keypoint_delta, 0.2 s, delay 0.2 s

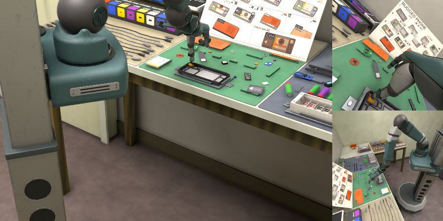R 114 714 1581, 10 98 19, 60 -21 78, 51, tips 15 2 125, 15 92 125, 6 44 74. Base. Camera 767, 0 51 86, 100 0 0

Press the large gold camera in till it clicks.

R500502500503499504497501497t500500500i500500500m500500499 B500500500
